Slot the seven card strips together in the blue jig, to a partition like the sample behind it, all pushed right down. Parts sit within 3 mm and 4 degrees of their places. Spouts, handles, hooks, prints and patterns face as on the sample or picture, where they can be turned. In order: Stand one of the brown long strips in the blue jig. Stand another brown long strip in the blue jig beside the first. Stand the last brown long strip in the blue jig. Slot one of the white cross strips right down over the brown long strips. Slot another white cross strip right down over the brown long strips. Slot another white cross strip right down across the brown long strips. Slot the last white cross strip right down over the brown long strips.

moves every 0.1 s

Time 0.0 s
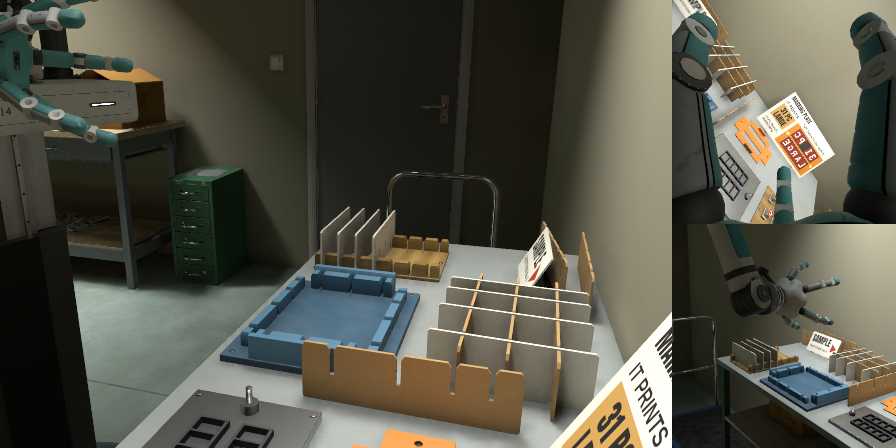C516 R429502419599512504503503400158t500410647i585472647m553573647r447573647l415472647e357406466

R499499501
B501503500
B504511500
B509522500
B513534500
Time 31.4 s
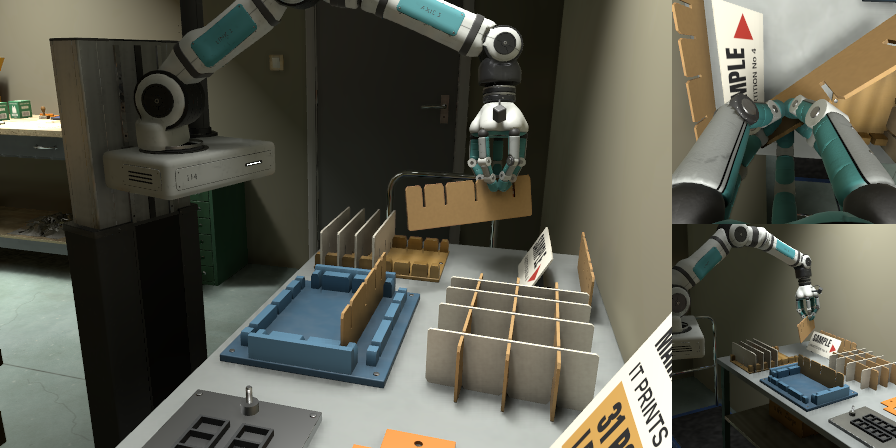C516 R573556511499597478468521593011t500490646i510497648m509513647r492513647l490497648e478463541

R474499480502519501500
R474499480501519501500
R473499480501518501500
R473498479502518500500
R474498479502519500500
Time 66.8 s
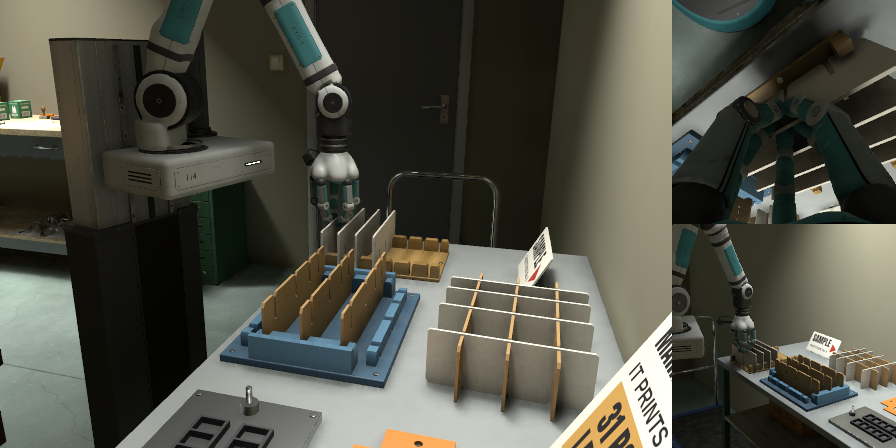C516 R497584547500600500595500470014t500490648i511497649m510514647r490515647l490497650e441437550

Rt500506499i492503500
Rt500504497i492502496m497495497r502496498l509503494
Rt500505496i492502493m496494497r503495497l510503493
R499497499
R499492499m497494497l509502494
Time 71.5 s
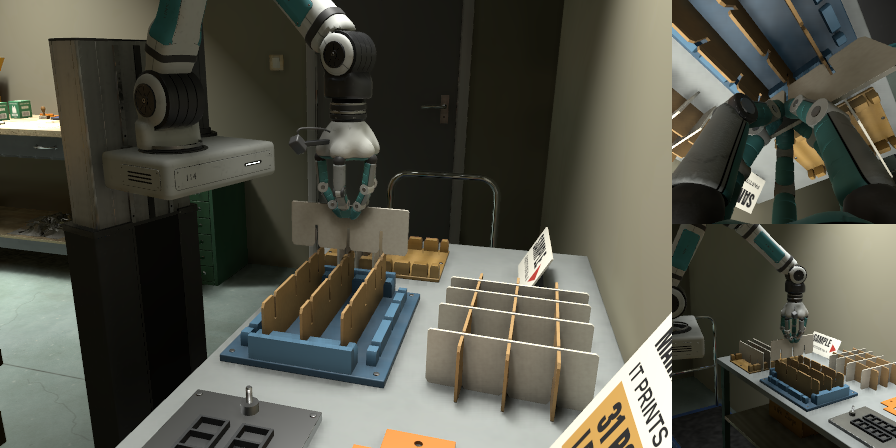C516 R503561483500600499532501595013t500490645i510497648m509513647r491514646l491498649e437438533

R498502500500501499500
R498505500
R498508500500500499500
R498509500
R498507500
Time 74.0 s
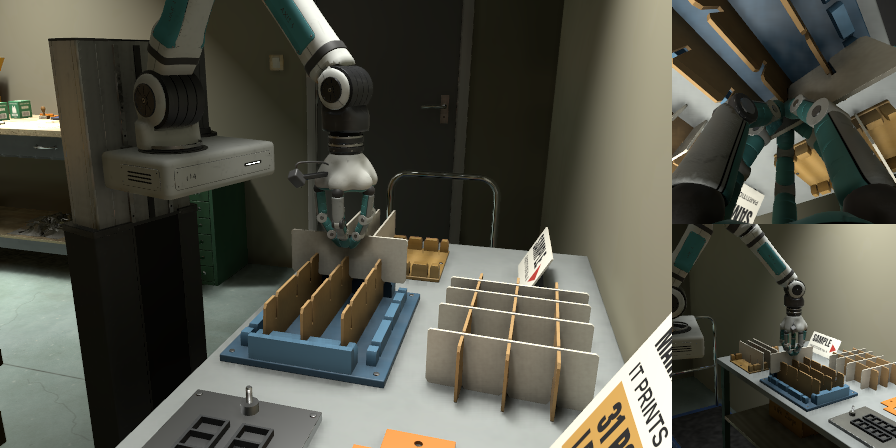C516 R503575483502600499532500595012t500490645i510497647m508513646r492514646l491498649e443441528

R499509500
R498509501t500502499
hold
hold
R495504501i498504498
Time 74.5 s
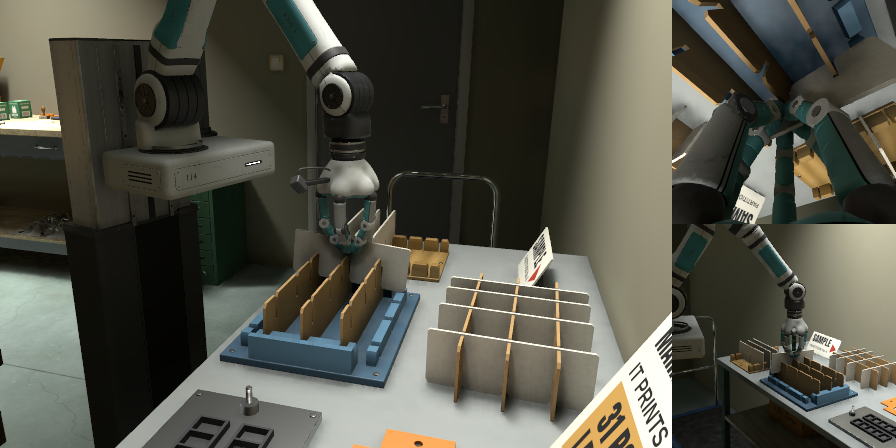C516 R504577483502600499532501595012t500490645i509498646m507514646r491514646l490498649e445442527

Rt500501498
Ri498505498
Rt500499499i501504499m500496499r502496498l504503497
Rt500493501i508502501m503499500r500499499l496501498
Rt500487501i515500501m506503500r497502500l489498498
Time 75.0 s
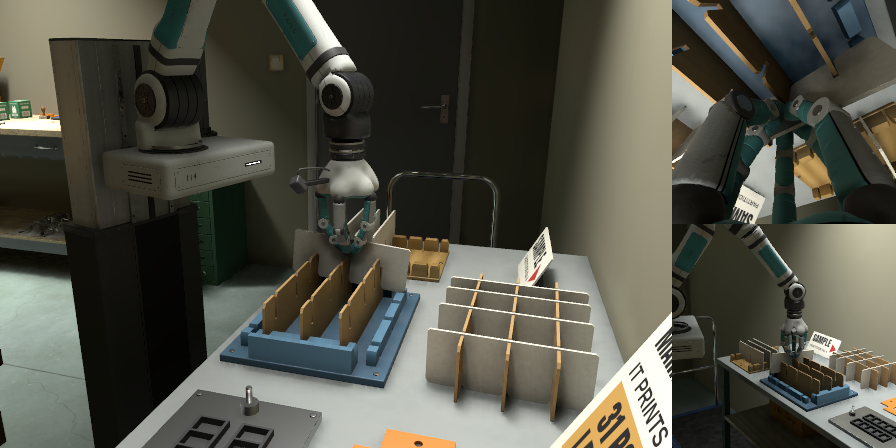C516 R503577483502600499532500595014t500488644i509498646m506514646r491514646l490498648e445442527

Rt500487501i516499502m506504501r497503500l487497499
Rt500492501i515498502m506503501r497503501l488496500
Rt500498501i509497501m504502501r497502501l493497500
R499494500i503497500m501501500r499501500l498498500
R499486500t500501500i498499500l501500500
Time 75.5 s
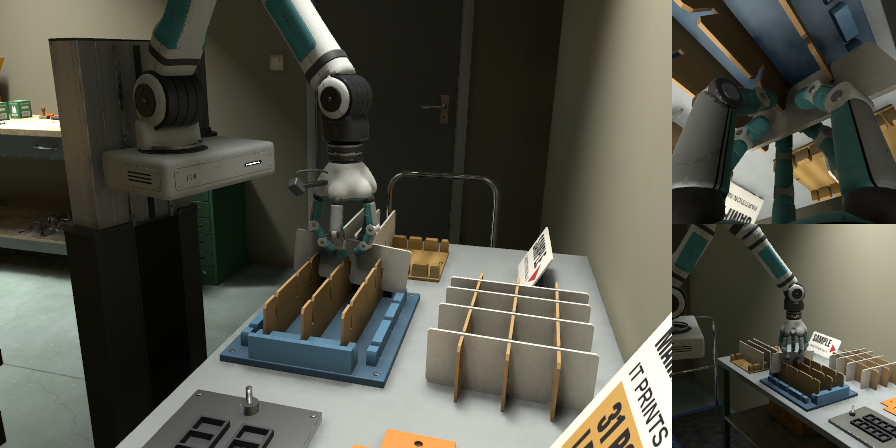C516 R503577483501600499532500595030t500476646i526495647m513518647r487518647l477494647e444442527

R499479500t500501500i497500500
R499478500t500499500i499499500l501500500
R499483501t500502500i497500499m498497500r502497500l504500499
R500491502t500503500i494501499m497496500l505501499
R501497502500499501500r503496500l505501500
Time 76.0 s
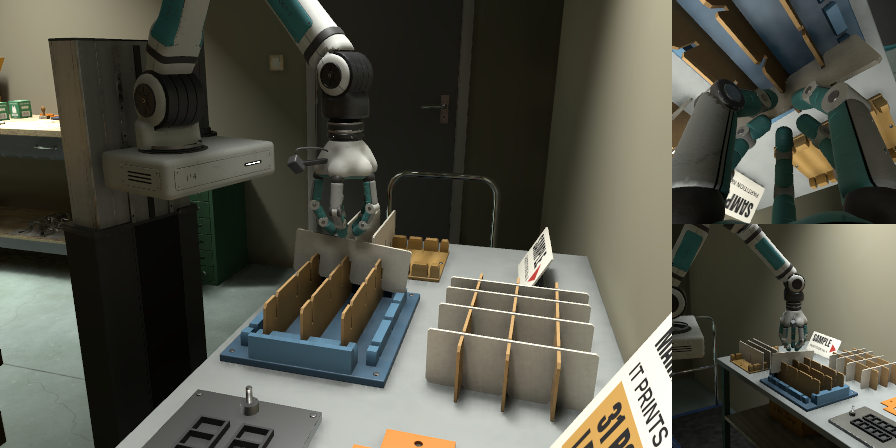C516 R503569484502600499532501595025t500478646i522494647m512516647r488516646l481494646e440439530

R501499503500498501500t500503500i495501500m497496500r503496500l504501500
R500500503501498501500t500504500i495500500m497496500r503496500l504501500
R499501503i495500500m497496500r503496500l505501500
R499501502t500504501i495501500m497496500r503496500l505501500
Rt500504501i495502500m497496500r503496500l505501500
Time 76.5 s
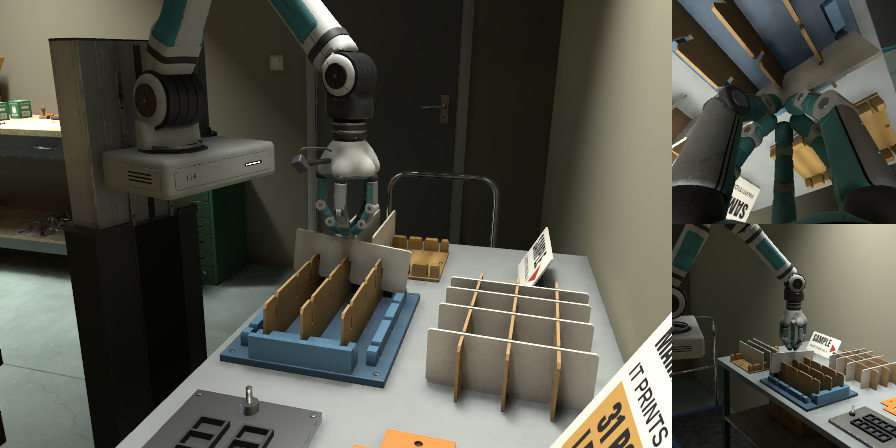C516 R503569485500600500530500595013t500483646i514495647m508511647r492511647l487496647e441440530

Rt500504500i495502500m497496500r503496500l505502500
Rt500506500i495502500m496495500r503495500l505502500
Rt500506499i494502499m495494501r505494501l506502500
R499502500t500506500i492503501m495494501r505493501l508503501
R499506500t500507499i492503501
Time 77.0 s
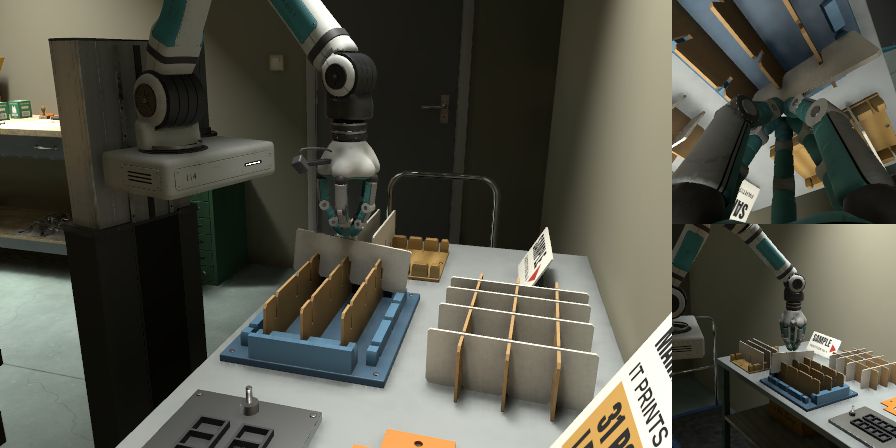C516 R503570485500600500530500595007t500488648i510496649m506509651r493509651l490496650e441440530

R499509500t500508499
R499511500t500506497i491503497m493490495r507490495l510503496
R499515500t500508495i489503495m493488494r508489494l512504494
R499519501t500507495i492502496m493489494r507490494l510504495
R499521501t500508496i492502496m492488494r507489494l511504495
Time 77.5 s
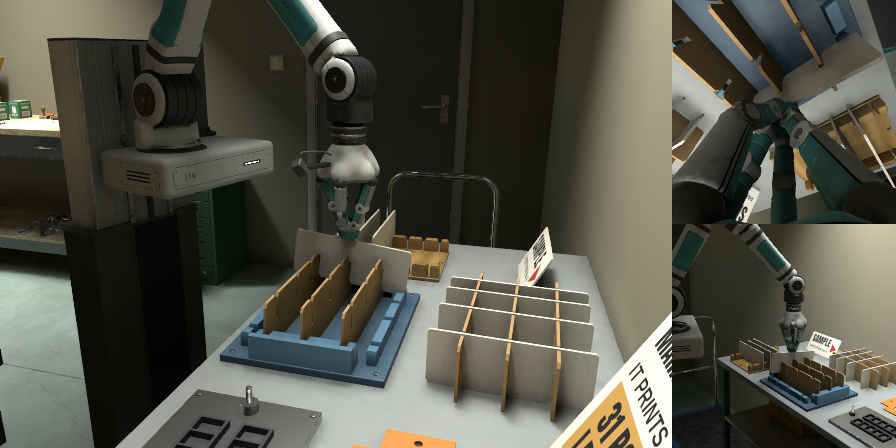C516 R503571485500600499530501595006t500489649i505499650m505510652r494509652l492497651e443440529

hold
Rt500507496l510503495
R501520500l510503495
Rt500506496i493501497m493487494r508488494
R500514501
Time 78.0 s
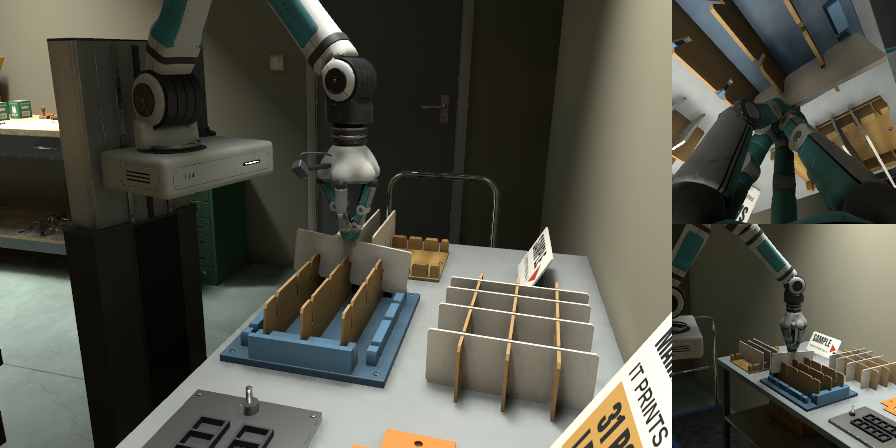C516 R504571484501600499530501595007t500489648i503500649m505511652r493510652l493498651e443441529

R497505502l508503496
R497497502m494487494r509488494l508503496
R497490501t500506496i494502497r509489494
R494488501t500505497i495502498m494490495r508491495l506504496
R486492504t500500498i502500499m497496497r504496497l500502498
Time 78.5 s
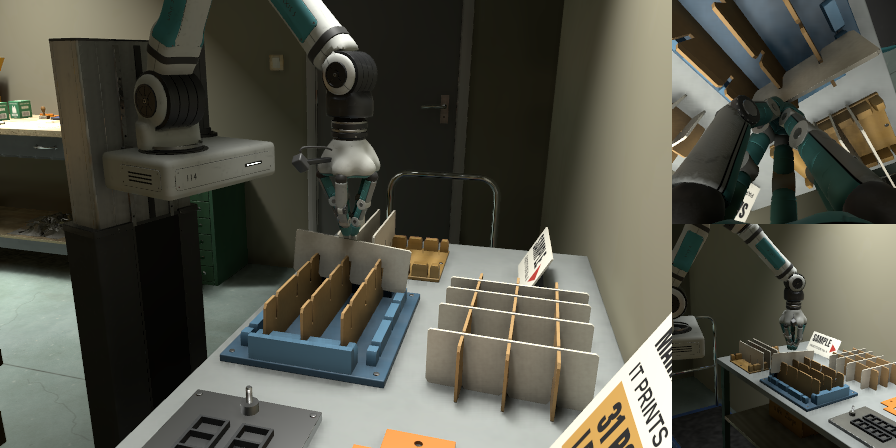C516 R503568485500600500530500595006t500487648i504498650m506509652r494508652l492496651e440439531

R478497506t500504498i500501500m495494497r506495497l502503499
R473499508
R473500508t500504498
R478500507t500505498i499502499
R485500504
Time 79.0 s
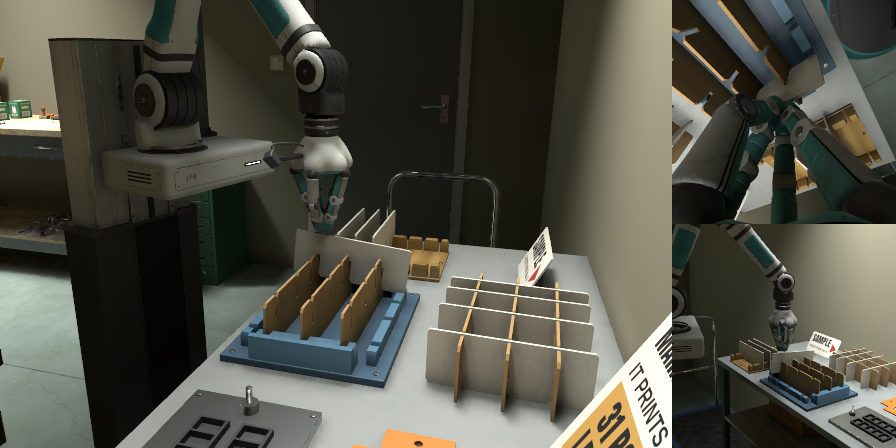C516 R491568489500600500530500595007t500486648i505498650m507510652r495507651l490496652e432436536

hold
R497502500m494493496l503503498
R499507500l503503497
R499511500r504495497
R499512500i500501499m495492496l502503497
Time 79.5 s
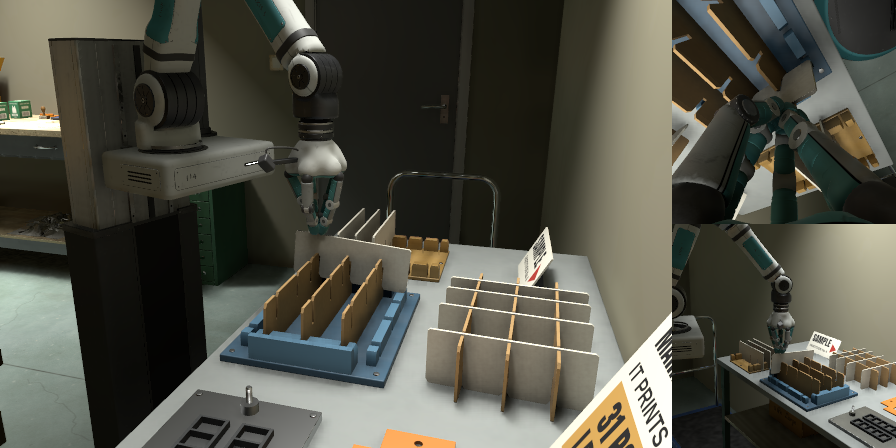C516 R490570489500600500530500595007t500487648i505499649m507510652r495508651l491496651e433436535

R499513500
R499513500
R499509500t500500498i498501499m494491496r505494497l504503498
R498504500t500502497i494502497m492488494r508490495l506504495
Rt500502497
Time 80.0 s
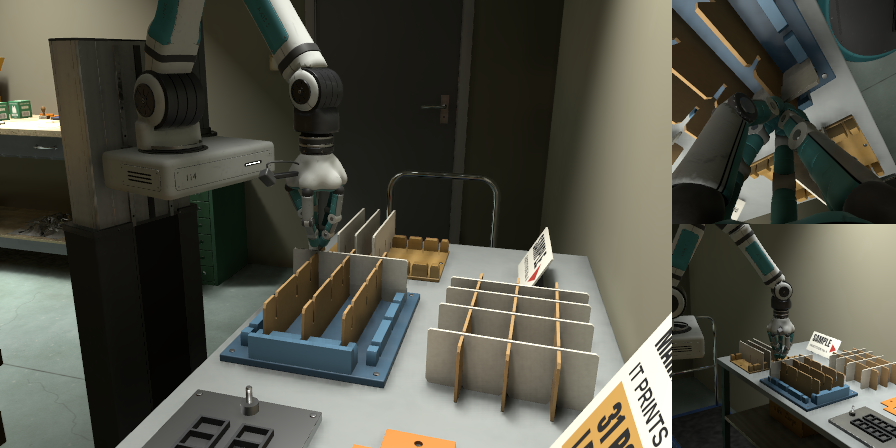C516 R490575489500600500530500595008t500486647i504498649m507510652r495508651l490496650e436437532

Ri494503497
Rm493489494
R499500500
R499502500t500498500i500501500m496494497r505496497l502503500
R499503500t500501500m497494497
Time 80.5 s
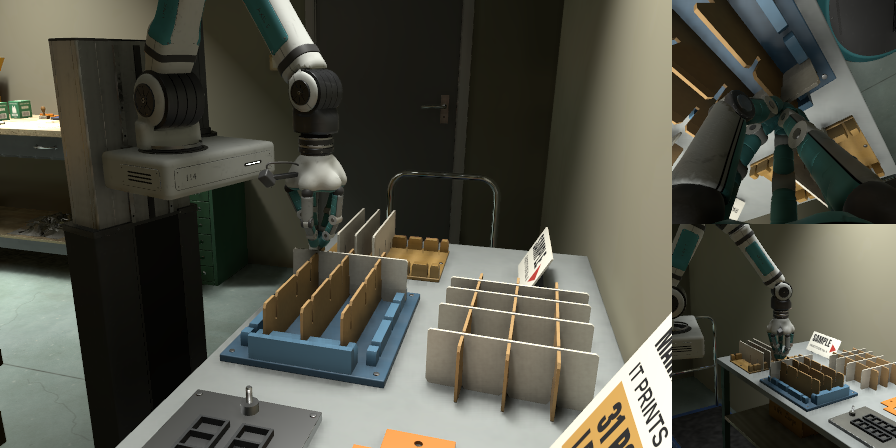C516 R490576489500600500530500595007t500485647i503497649m507509652r495507651l489496649e436438532

R499502500t500501500
Ri498502499
Rt500502499
Rt500503499
R499501500
R499503500
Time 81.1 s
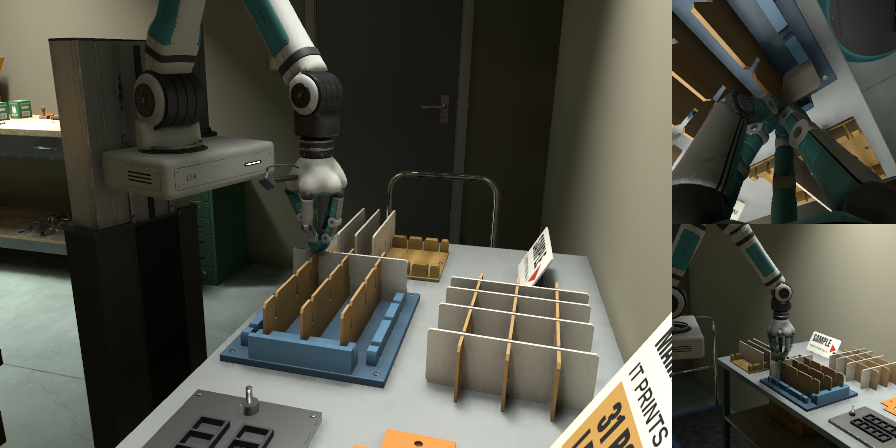C516 R490577489500600500530500595008t500485648i504497650m508509652r495507651l490496650e437438532

R499503500
R498502500
R498501500
hold
Rt500503499
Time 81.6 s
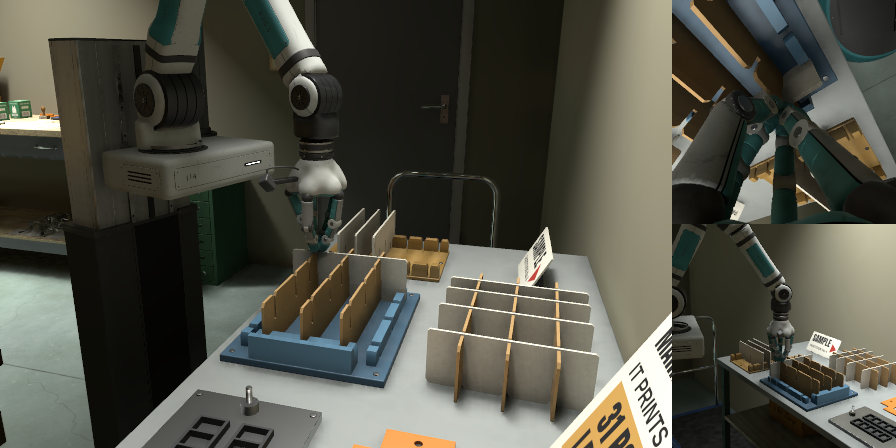C516 R490578489500600500530500595008t500485648i504497650m508509652r496507651l490496650e437438531

hold
R499504500t500500498i495503497m494492495r505494496l503504497
R499505500t500501497i492504496m492489494r507491495l505504495
R498505500
Rm492490494
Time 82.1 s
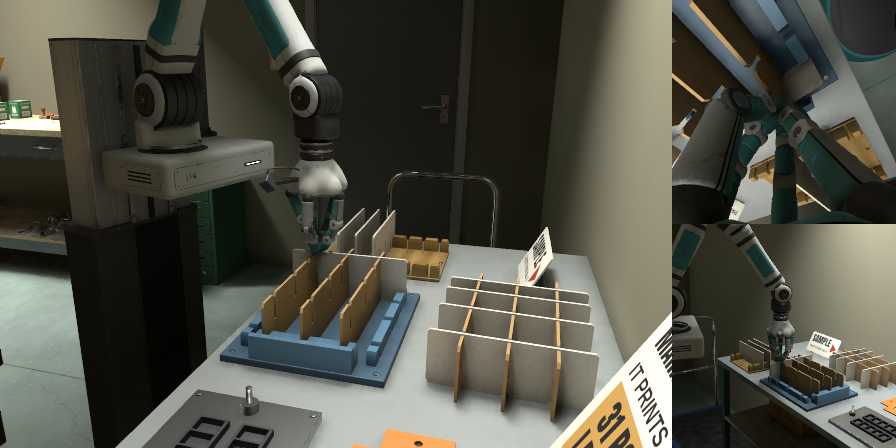C516 R490578490501600500530500595007t500484646i504496650m509507652r497506650l490496648e438438531

hold
R498505499i493505496
Rm493491494r505493496l504505497
R498507499
R498509499i494504497m493491495
Rr504494496l504504497
R497509500
